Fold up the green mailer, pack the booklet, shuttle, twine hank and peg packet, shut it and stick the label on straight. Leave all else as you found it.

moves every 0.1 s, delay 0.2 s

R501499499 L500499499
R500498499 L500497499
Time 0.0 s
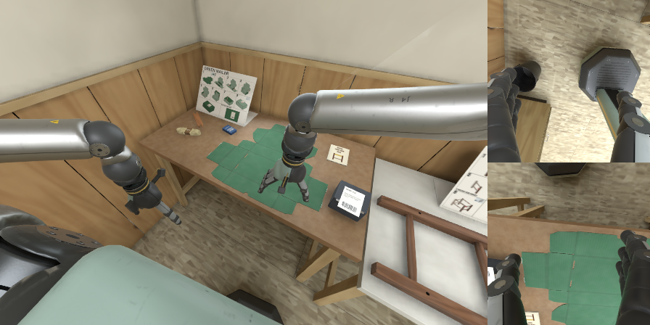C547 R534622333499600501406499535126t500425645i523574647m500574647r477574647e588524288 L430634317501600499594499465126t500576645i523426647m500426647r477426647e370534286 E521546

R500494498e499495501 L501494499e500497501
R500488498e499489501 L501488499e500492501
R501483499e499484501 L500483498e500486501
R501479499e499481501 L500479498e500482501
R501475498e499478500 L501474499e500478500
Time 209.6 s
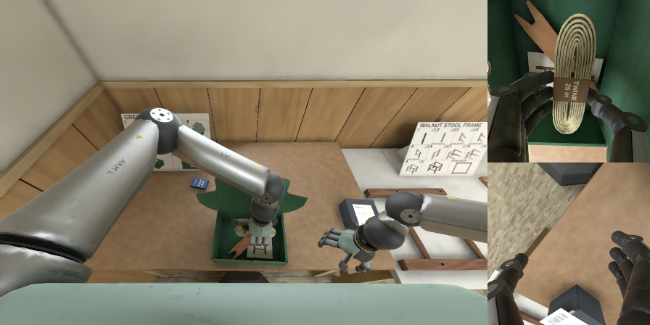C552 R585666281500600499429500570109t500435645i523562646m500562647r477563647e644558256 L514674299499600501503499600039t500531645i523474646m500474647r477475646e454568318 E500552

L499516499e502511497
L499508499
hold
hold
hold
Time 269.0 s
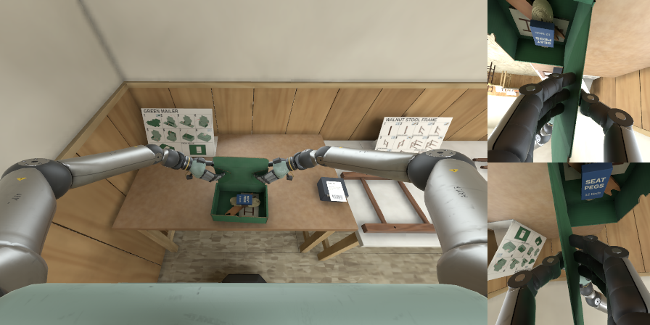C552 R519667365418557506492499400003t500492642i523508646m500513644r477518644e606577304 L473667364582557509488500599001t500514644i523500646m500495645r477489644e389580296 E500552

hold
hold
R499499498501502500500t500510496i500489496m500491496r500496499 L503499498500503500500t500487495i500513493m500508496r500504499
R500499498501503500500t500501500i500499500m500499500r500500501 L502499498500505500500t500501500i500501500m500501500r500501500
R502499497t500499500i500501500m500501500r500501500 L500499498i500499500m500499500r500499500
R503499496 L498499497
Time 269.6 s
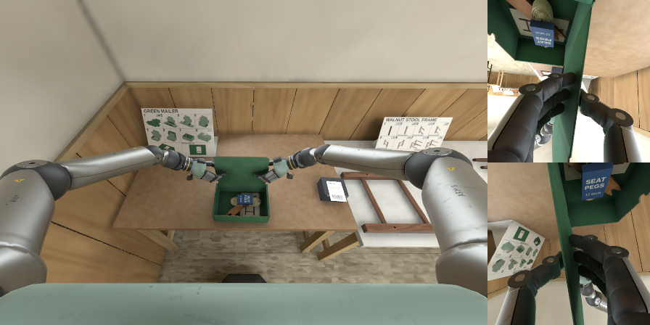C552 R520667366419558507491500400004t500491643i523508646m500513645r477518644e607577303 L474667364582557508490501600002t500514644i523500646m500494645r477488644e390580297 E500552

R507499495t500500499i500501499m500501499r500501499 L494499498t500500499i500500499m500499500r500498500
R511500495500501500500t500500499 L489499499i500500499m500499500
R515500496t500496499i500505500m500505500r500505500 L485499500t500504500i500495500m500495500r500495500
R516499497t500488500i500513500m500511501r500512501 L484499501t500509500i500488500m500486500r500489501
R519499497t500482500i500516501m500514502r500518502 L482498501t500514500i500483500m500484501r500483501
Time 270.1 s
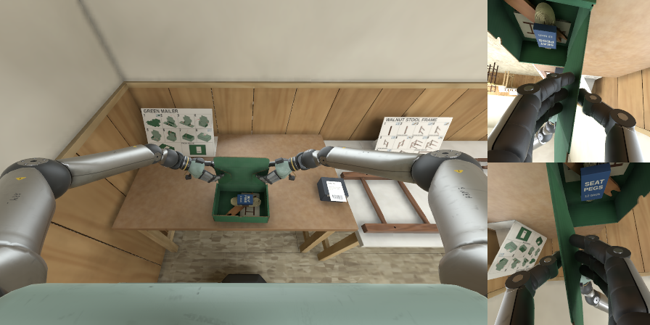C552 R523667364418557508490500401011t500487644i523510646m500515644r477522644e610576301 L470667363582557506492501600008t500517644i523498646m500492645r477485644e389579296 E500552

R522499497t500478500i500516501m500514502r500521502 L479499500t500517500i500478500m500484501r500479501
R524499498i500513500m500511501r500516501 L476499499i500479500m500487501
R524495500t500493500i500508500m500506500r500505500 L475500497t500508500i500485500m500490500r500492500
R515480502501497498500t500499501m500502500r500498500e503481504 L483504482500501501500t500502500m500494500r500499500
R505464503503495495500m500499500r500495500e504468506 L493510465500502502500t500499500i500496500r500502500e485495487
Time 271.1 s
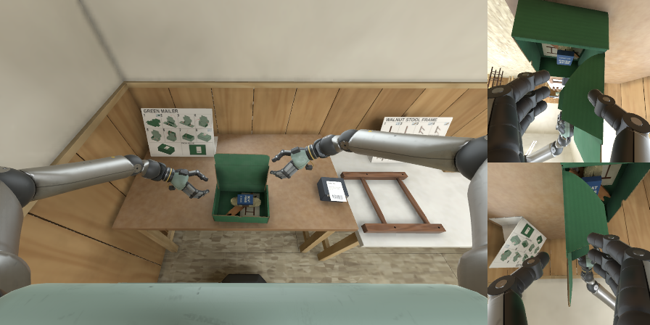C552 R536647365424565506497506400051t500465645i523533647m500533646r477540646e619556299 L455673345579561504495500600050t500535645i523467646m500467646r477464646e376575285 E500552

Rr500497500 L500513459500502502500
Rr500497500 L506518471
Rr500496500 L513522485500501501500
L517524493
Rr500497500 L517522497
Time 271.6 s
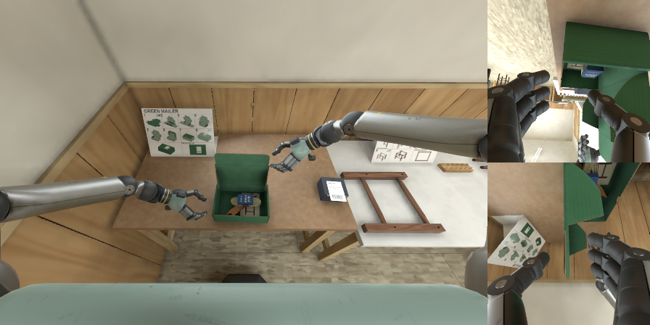C552 R535640365429570506499507400050t500465645i523533647m500533646r477536646e619552299 L457681327577564502498500600050t500535645i523467646m500467646r477466646e374578280 E500552

L511514498
hold
hold
hold
hold
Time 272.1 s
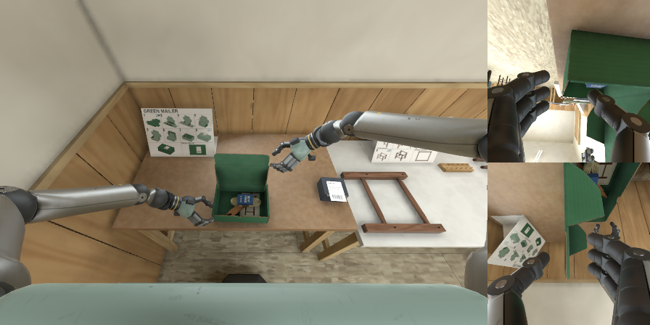C552 R535640364429570506499507400050t500465645i523533647m500533646r477533646e619552299 L462689325577564501498500600050t500535645i523467646m500467646r477466646e377583281 E500552

hold
L500499500
L500499501
hold
hold
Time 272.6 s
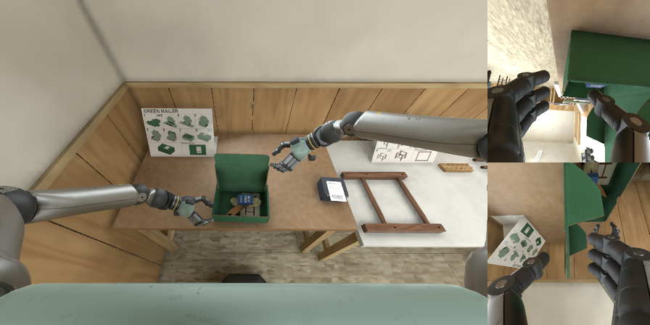C552 R535640365429570506499507400050t500465645i523533647m500533646r477533646e619552299 L462689326577564501498500600050t500535645i523467646m500467646r477466646e377583281 E500552

hold
R481500503497500500500t500503500i500497500m500497500r500497500 L504502497
R463500507495501500500t500505500i500495500m500495500r500495500 L508504495
R452501506 L506506496
R451501503t500505500i500495500m500495500r500495500 L501507499
R450499500500500500500t500505500i500495500m500495500r500495500e470503520
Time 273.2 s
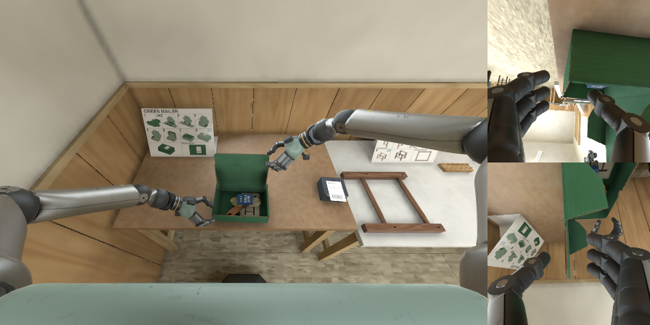C552 R525640367429570503498502400045t500468645i523529647m500530647r477530647e611554305 L464690325577564501498500600050t500535645i523467646m500467646r477466646e378585282 E500552

R455499498t500505500i500495500m500495500r500495500
R472499499t500505500i500495500m500495500r500495500
R491500499t500505500i500495500m500495500r500495500 L499501498
Rt500505500i500495500m500495500r500495500
R502499498500500500500t500505500i500495500m500495500r500495500 L500501498499500501500
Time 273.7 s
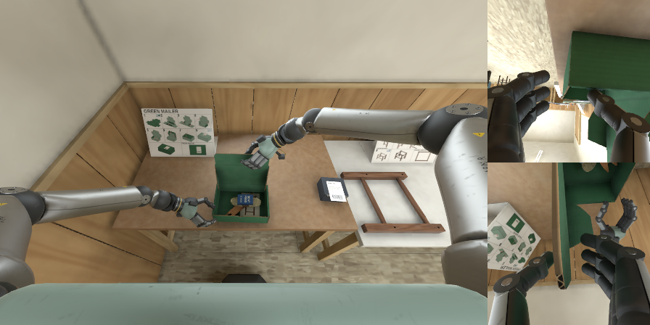C552 R504641367429571503498502400031t500474645i523522647m500523646r477523646e601555312 L465692325577563502498499600049t500535645i523467646m500467646r477466646e379586282 E500552

R501499499t500505500i500495500m500495500r500495500 Lt500501501r500501501
Rt500505500i500495500m500495500r500495500
Rt500504500i500495500m500495500r500495500
Rt500504500i500495500m500495500r500495500
Rt500504500i500495500m500495500r500495500
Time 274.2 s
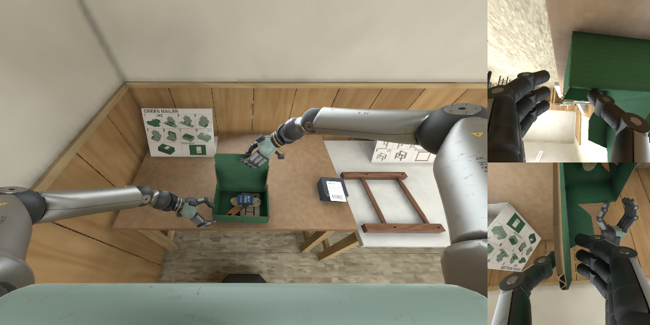C552 R504641367429571503498502400017t500481645i523515647m500516647r477516647e601555312 L464692325577564501499500600049t500535645i523467646m500467646r477467647e379585282 E500552

Rt500504500i500495500m500495500r500495500
Rt500504500i500495500m500495500r500495500
Rt500504500i500495500m500495500r500495500
Rt500504500i500495500m500495500r500495500
Rt500504500m500496500r500496500
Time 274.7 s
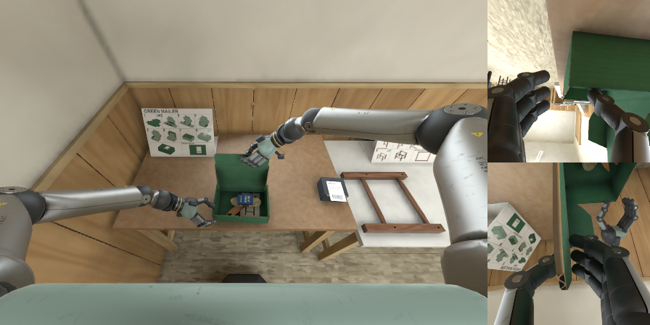C552 R504641367429571503498502400005t500486645i523508647m500509647r477509647e601555312 L464692325577564501499500600049t500535645i523467646m500467646r477467647e379585283 E500552

Rt500502499i500498499m500499499r500499499
Rt500509496i500495497m500496498r500496498 L499503498
Rt500515493i500492496m500493497r500493497 L499506498
Rt500516492i500491496m500492496r500492496 L499508498
Rt500516492i500491496m500492496r500492496 L498508498t500501500
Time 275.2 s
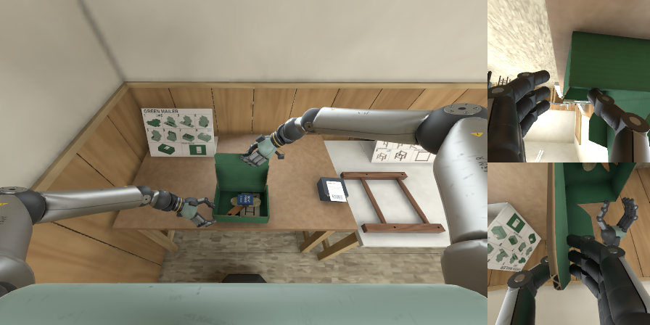C552 R504641367429571503498502400000t500489645i523506646m500506646r477505646e601555312 L465692325577563502499499600049t500534645i523467646m500467646r477467647e379586283 E500552

L498509497
Ri500491496
hold
L497508497
hold
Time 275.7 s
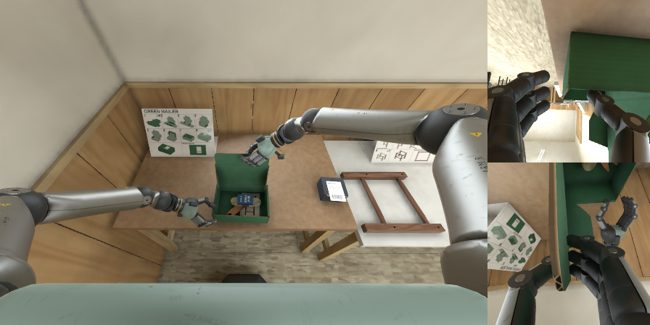C552 R504641367429571503498502400000t500490644i523505646m500505646r477505646e600555312 L465693326578563503499497600048t500534644i523467646m500467646r477467647e380587283 E500552

hold
R501499496508500500500 Lt500502501
R501500492516500500500 L497509497t500503501
R502501491519501500500 L497510496
R502501491519501500500 L497510496
R502502492519500499500
R501504493519500499500i500488495r500495498 L497510497t500503501
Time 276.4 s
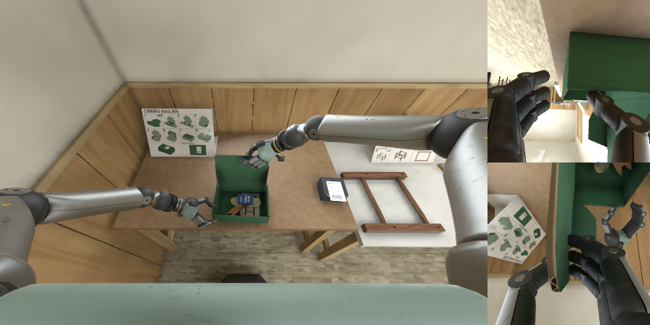C552 R504641365430569518497523403000t500490644i523507647m500505646r477504646e608557308 L465693326578563503499497600049t500534644i523467646m500467646r477467647e380587283 E500552

R501505493519500500500 L497511497
R501506493520500500500i500486494m500492497r500497499
R501507494520500500500e507516492 Lt500504502
R501508494519500500500m500493497r500499500e505516493
R501509495520500499500 Lt500505502
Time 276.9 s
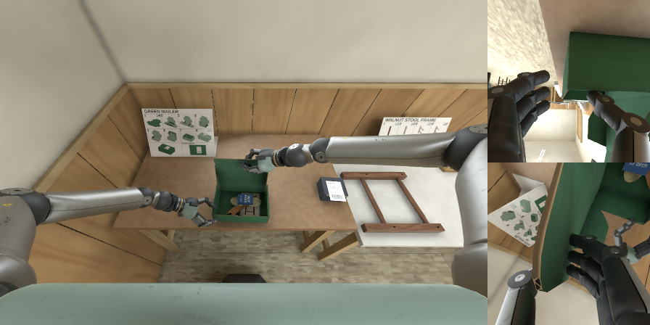C552 R504642362430559541497555417000t500488645i523508647m500505646r477501645e614562304 L465693327578563503499496600048t500534644i523467646m500467646r477467647e380587284 E500552

R500511495520499499500r500501500
R501512496520499499500
R501512496520500499500
R500512497520500499500
R500513498520500500500 Lt500505502
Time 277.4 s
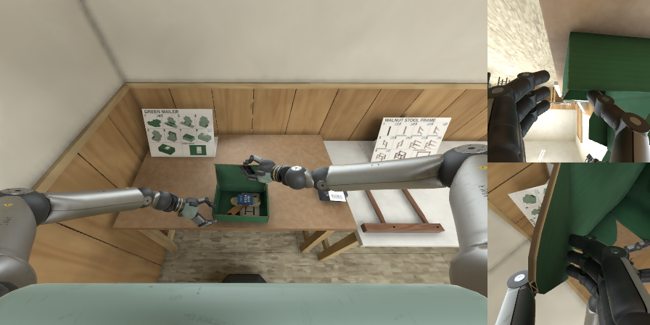C552 R504646360431542559498580441000t500488645i523507647m500504646r477502645e614574300 L465693327578563503499496600049t500534645i523467646m500467646r477467647e380587284 E500552

R500513498520500500500e491535491
R500512498519500499500e490535490
R500512499519500499500 Lt500506501
R500513500520500499500t500518491i500489495r500499500
R500513501520500499500
